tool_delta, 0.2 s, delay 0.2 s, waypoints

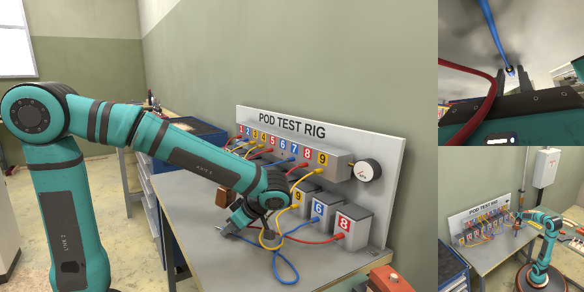R 15 462 656, -53 77 36, -56 0 -83, 27. Camera 479, -1 28 96, 100 2 0

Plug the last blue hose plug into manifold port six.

R501500500500501500473
